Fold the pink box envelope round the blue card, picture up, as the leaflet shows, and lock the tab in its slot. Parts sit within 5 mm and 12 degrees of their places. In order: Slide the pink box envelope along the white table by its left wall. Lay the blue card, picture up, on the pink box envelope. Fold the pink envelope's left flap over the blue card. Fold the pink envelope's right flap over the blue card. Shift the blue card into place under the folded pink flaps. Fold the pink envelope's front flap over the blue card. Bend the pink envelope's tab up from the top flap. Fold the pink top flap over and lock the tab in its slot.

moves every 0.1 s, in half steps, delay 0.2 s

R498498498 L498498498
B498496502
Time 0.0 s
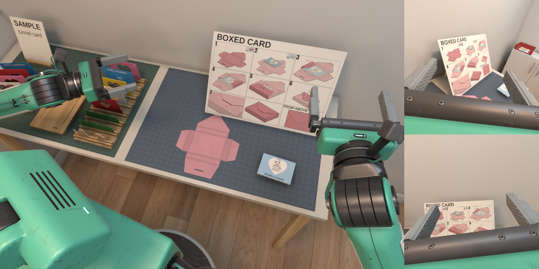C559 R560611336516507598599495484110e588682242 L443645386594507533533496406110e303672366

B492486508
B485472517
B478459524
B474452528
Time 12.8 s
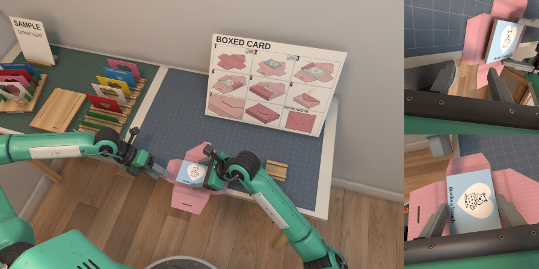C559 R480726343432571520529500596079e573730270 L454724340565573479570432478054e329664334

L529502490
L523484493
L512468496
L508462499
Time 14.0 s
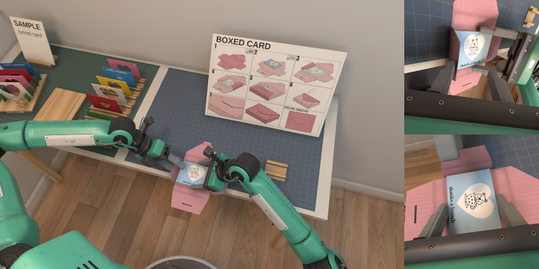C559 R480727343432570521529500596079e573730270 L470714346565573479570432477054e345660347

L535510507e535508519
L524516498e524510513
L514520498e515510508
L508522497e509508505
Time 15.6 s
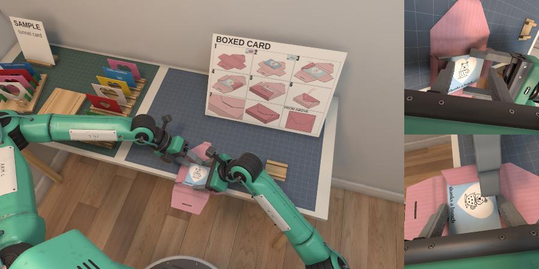C559 R482727342432571520529500596079e574729269 L481720349565573480570432478054e354663352

hold
R498500498500500500520
hold
hold
R500500498
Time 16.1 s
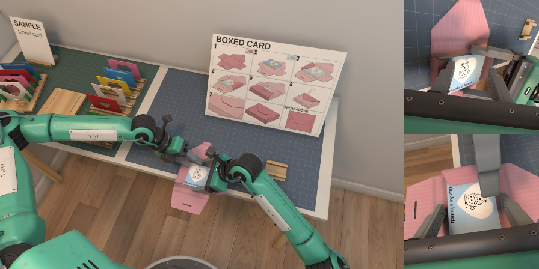C559 R482727342432571520529500596099e574729269 L481720349565573480570432478054e354663352

R504490497
R510470497
R523460489500502500460
R539472474500500500460
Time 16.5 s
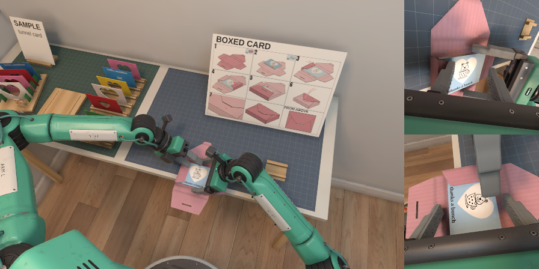C559 R482724342432571520529500596099e575728270 L481720349565573480570432478054e354663352

R555486460500500500460
R567492450500500500460e547494436
R569500447500500500460
R565514450500500500470
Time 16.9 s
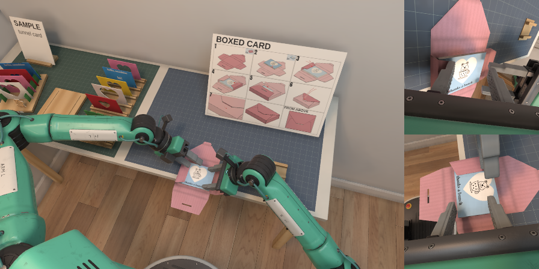C559 R493720335433571521530500596030e583726261 L481720349565573480570432478053e354663352

R558524455
R552528458
R538538470
R514550488
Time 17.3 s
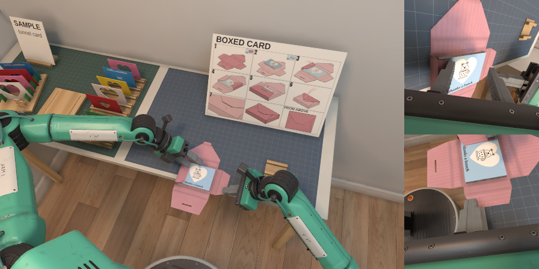C559 R506724325432571521530500595000e592723244 L481720349565573480570432478054e354663352

R490544503
R469520509
R467494509
R479478505
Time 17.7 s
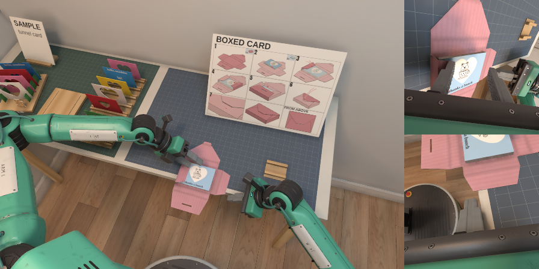C559 R505732324432571521530500595000e591725241 L481720349565573480570432478054e354663352

R492468503
R493464505
R488466512
R480468517
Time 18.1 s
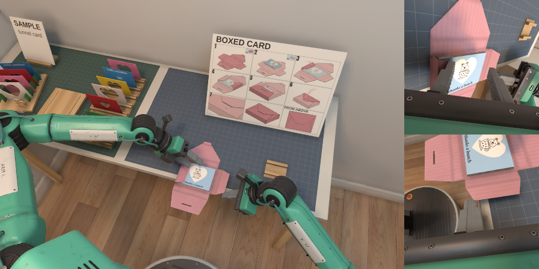C559 R502727326433571521530500595000e590725246 L481720349565573480570432478054e354663352

R473472520
R466476517
R460482514
R453486513502504500500
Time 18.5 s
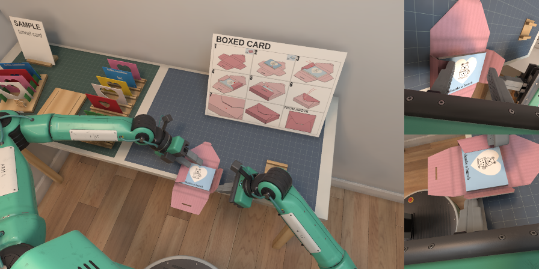C559 R497721330433571521530500596000e587725255 L481720349565573480570432478053e354663352

R455490513502506502500
R463492511501508504500
R473500508503512508500 L502506498501502506500
R482508505506516513500 L506512497505502518500
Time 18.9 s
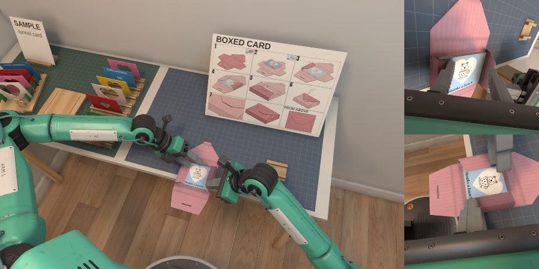C559 R488719332433570523533500594000e581727262 L481720349565573480570432478053e354663352

R492518501507516517500e484536450 L507518495511500533500
R502522500509516517500 L509522495516500552500
R504520497506512513500 L509526495520500566500
R506510497503506506500 L508526497522500569500e650426528
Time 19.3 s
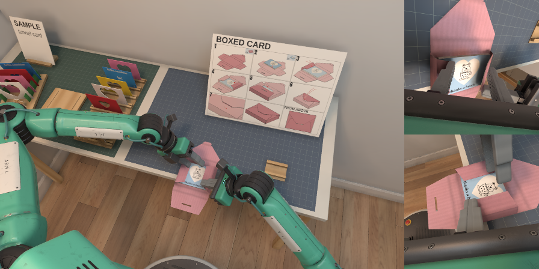C559 R486722333429561534543500590000e578733253 L482722349546587485583451473053e365654356

L504526497521500560500e640442516
L502522498515498546500e610462506
R498498500 L500518498508498529500
R498492500500500500500 L500512498504500512500
